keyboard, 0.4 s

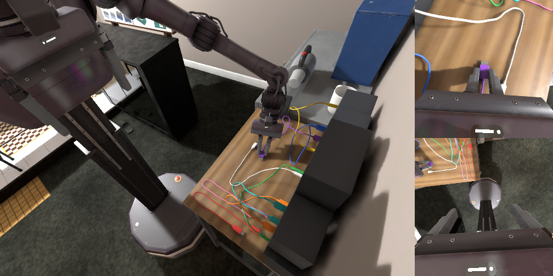R -215 181 243, 0 100 0, -62 0 -78, 110. L 116 661 441, -21 83 -52, -93 0 38, 18. Base. Camera 676, -12 77 63, 99 16 0

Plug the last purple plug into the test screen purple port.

L> r10 q3 x9
